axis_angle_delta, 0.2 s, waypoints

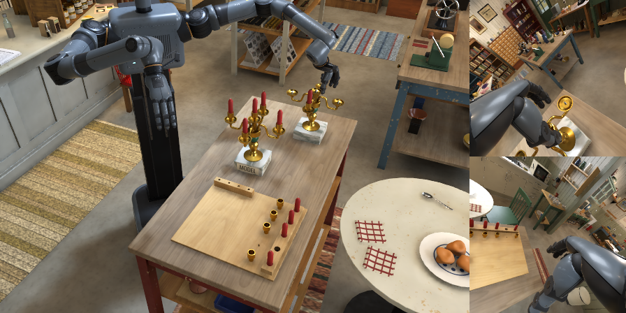R 606 -25 424, 0 0 -100, 100 0 0, 96, tips 17 -13 122, 29 106 123, 6 107 125, -18 107 121. L 410 694 296, 0 0 -100, 51 -86 0, 59, tips 17 -9 124, 27 -84 125, 6 -84 125, -13 -40 67. Base. Camera 1796 -167 1205, -74 24 -63, 30 95 0

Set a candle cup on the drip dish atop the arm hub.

right position: 0.0 0.0 0.0; thumb: 0.0 0.0 0.0
left position: 0.0 0.0 0.0; gripper: 6.0; thumb: 0.0 0.0 0.0; index: 0.0 0.0 0.0; middle: 0.0 0.0 0.0; ring: 0.0 -0.1 0.0
base: 0.3 0.0 -0.5
